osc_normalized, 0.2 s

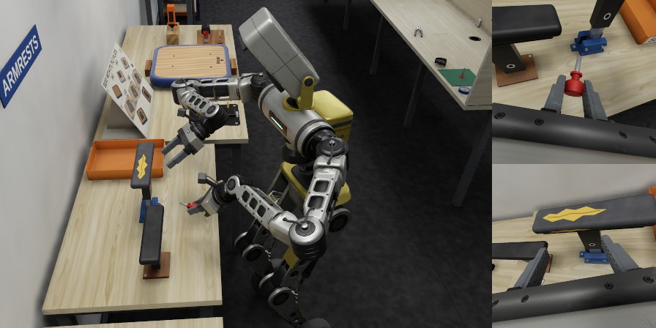R 446 -110 253, 82 -2 -57, -10 -99 -11, 80. L 416 41 150, 50 -54 -67, -73 -68 0, 26. Base. Camera 744 1082 1171, -34 -71 -61, -91 42 2

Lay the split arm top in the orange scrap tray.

[0.081, -0.027, -0.268, -0.099, -0.074, -0.169, -0.45, -0.019, 0.092, 0.014, -0.003, -0.016, -0.062, 1.00, 0.000, 0.000, 0.000]
